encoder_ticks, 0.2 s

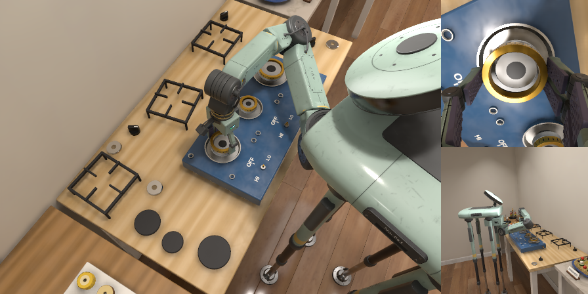R joints 34 105 -58 133 -56 101 18, 453 176 120, -1 0 -100, 100 -2 -1, 75. Torso joints 604. Base. Camera 59 518 983, 38 -32 -87, -65 -76 0
2434,3245,1393,3559,1410,3203,2254,75,604,0,0,2048

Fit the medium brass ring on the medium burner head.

2441,3250,1386,3561,1407,3196,2247,69,604,0,0,2048
